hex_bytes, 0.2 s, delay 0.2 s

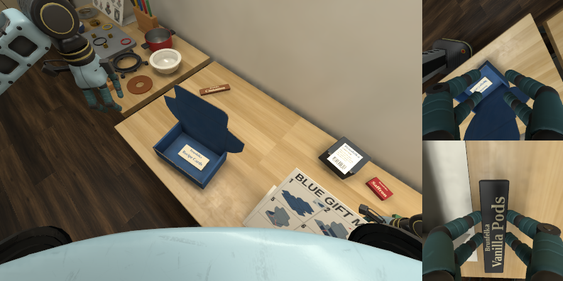R 476 640 19, -2 100 -3, 71 3 71, 27, tips 18 -20 130, 19 24 131, -19 24 131, -19 -20 130. L -274 378 339, 0 100 0, -15 0 99, 32, tips 18 24 131, 19 -24 131, -19 -23 132, -19 24 132. Base. Head 0 60. Camera 694, 0 87 49, 100 0 0

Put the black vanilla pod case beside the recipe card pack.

83082F7CE800800800E2E8008008008008008008008008008008008007FA8017FF800800800B71800800800800800800800800800800800800800800800800800
